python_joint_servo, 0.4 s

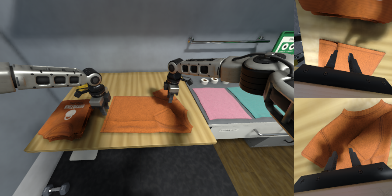R joints 90 19 -113 57 103 -71 -51, 570 -155 923, 0 0 -100, -100 5 0, 36. L joints 95 37 -117 87 96 -66 -46, 492 208 921, 0 0 -100, 100 -5 0, 34. Torso joints 478. Base. Head -2 43. Camera 122 -3 1355, 73 -3 -69, -4 -100 0
right.servo_j([1.569, 0.325, -1.978, 0.991, 1.806, -1.234, -0.898])
right.gripper.move(0.036)
left.servo_j([1.662, 0.650, -2.050, 1.512, 1.675, -1.153, -0.800])
left.gripper.move(0.034)
torso.move(0.478)
base.move(0.000, 0.000, 0.000)
head.move(-0.035, 0.758)

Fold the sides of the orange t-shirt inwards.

right.servo_j([1.559, 0.313, -1.975, 0.960, 1.811, -1.238, -0.915])
left.servo_j([1.656, 0.642, -2.048, 1.493, 1.683, -1.157, -0.813])
base.move(0.010, 0.000, 0.000)
